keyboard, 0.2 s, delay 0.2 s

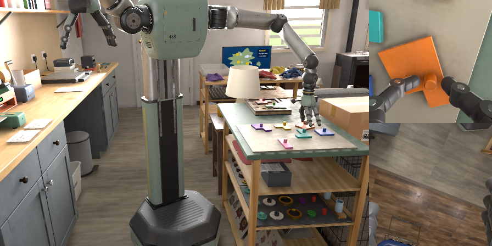R -298 71 975, 0 100 0, 86 0 50, 126, tips 0 -75 145, 23 74 147, 0 74 147, -23 74 147. L 639 546 1562, 0 100 0, -12 0 99, 25, tips 0 22 145, 23 -102 129, 0 -21 146, -23 -103 129. Base. Camera 1365, -1 33 94, 100 2 0

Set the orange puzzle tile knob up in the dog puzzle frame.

L> f1 x9 thumb 0 -4 0 middle 0 5 0
